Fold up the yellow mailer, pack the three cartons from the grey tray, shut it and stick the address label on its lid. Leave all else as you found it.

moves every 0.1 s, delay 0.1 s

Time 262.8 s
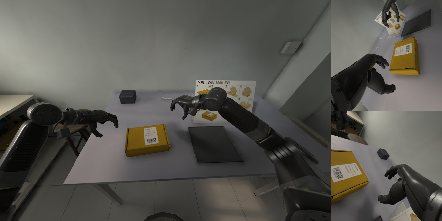C541 R521602361481596519433473569062t515508625i524586626m507585626r490540566l479539559e609591297 L434607333513598513429518432063t515492624i524414625m506414626r490460566l478461560e393604251 E485536

L486495496
hold
hold
L504500499500501501500i500501500m500501500
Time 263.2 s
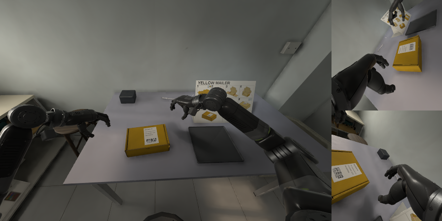C541 R521602361481596519433473569062t515508625i524586626m507585626r490540566l479539559e609591297 L428605332515598515432521429063t515492624i524414625m506414626r490460566l478461560e389603246 E485536

L520505500499506503500t500494500i500507500m500506500
L539510501497511505500t500489500i500512500m500512500
L553514503496515507500t500489500i500512500m500512500
L555515503496515507500t500489500i500512500m500513500
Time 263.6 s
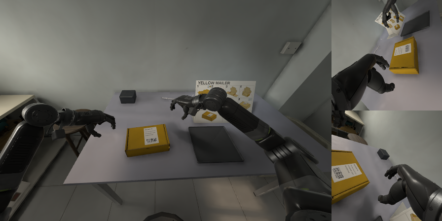C541 R521602361481596520433473569062t515508625i524586626m507585626r490540566l479539559e609591297 L437608333512599512425516435047t515485625i524423625m506423626r490460566l478461560e392604249 E485536

L555515502496515507500t500490500i500505500m500506500
L553515502496515507500t500497500i500505500m500505500
L553514502496516506500t500497500i500503500
L554515502496516506500t500497499i499503500m500503499
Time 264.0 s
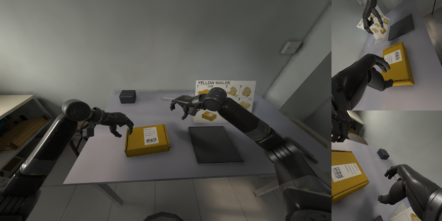C541 R521602361481596519433473569062t515508625i524586626m507585626r490540566l479539559e609591297 L457614334504600504413506451029t515476625i524431625m506432626r490460566l478461560e401604261 E485536

L553517502496514506500t501488497i499506499m500507498r500500498l501500498
L550521503497511505500t500498500i500501500m500501500r500500499l501500500
L547526504498507503500i500499500m500498500r500500501
L541529504r500500501l500500501
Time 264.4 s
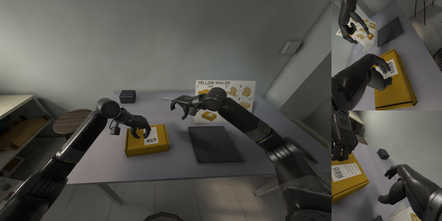C541 R521602361481596519433473569062t515508625i524586626m507585626r490540566l479539559e608591297 L476621335497600499406497467019t516470623i523435625m506436625r490460565l479461559e413603271 E485536

L525525503m500498500
L511519501t500501500
L501513499
L499512498
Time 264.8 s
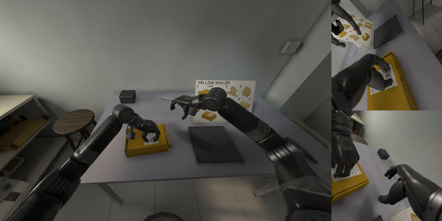C541 R521602361481596519433473569062t515508625i524586626m507585626r490540566l479539559e608591297 L485630336496600498405496468025t515473624i523433625m506433625r490460566l479461560e421606273 E485536

hold
L498506499
Lm500499501
Li501498501
Lm500498502
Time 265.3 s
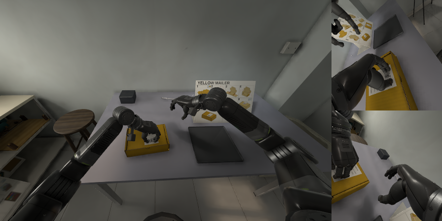C541 R521603362481596520433473569062t515508625i524586626m507585626r490540566l479539559e608591297 L486631337498600499405498468023t515473624i523435625m506434624r490460566l479461560e421607273 E485536

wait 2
L497494499i501497501m500497502
L497481499t500503500i501493501m500494502
L493466499500499500500t500509500i500488501m500488502
L486458498501497499500t500514500i499487500m500486499
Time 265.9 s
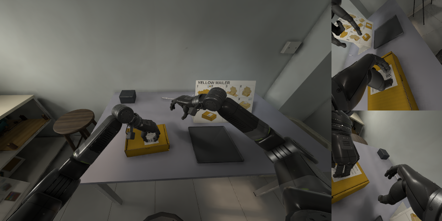C541 R521603361481596519433473569062t515508625i524586626m507585626r490540566l479539559e608591297 L485628336497600499405497468029t515474624i524430626m506430626r490460566l479461560e421606273 E485536

L470464496502494497500t500516500i499486500m500486499
L456475496503491495500i500491499
L446482496503489494500
L445483496503489494500
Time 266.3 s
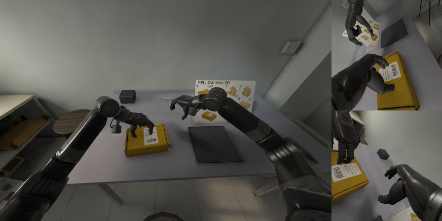C541 R521602361481596520433473569062t515508625i524586626m507585626r490540566l479539559e608591297 L473616336501600502408502460061t515491624i524415626m506415626r490460566l479461560e413603272 E485536

L446484496503489494500
L447484496504489494500
L446484496503489494500
L446484496503490494500
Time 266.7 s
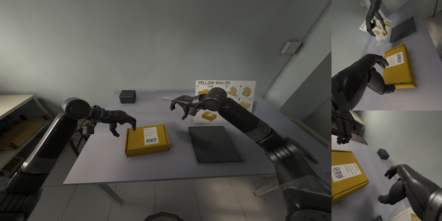C541 R521602361481596519433473569062t515508625i524586626m507585626r490540566l479539559e609591297 L454610335509599507416511447062t515492624i524414625m506415626r490460566l479461560e401604262 E485536

L445484496503489494500
L449485496503490494500
L465489497502493496500
hold
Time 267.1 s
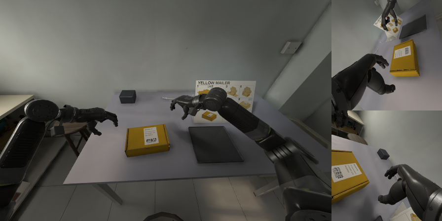C541 R521602361481596519433473569062t515508625i524586626m507585626r490540566l479539559e609591297 L434604334515598513425520437062t515492624i524414625m506415626r490460566l479461560e392602252 E485536

hold
hold
hold
L500499499
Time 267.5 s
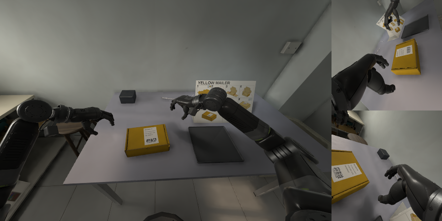C541 R521602361481596519433473569062t515508625i524586626m507585626r490540566l479539559e609591297 L432604334516598513426521436062t515492624i524414625m506415626r490460566l479461560e391602250 E485536

hold
hold
hold
hold
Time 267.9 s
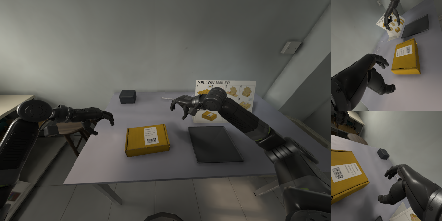C541 R521602361481596519433473569062t515508625i524586626m507585626r490540566l479539559e609591297 L432604334516598513426520436062t515492624i524414625m506415626r490460566l479461560e391602251 E485536

hold
hold
hold
hold
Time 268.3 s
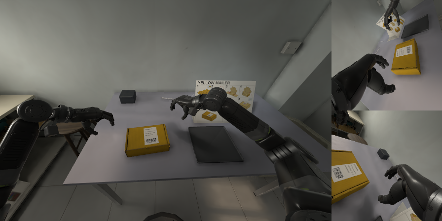C541 R521602361481596519433473569062t515508625i524586626m507585626r490540566l479539559e609591297 L432604334516598513426520436062t515492624i524414625m506415626r490460566l479461560e391602251 E485536

done
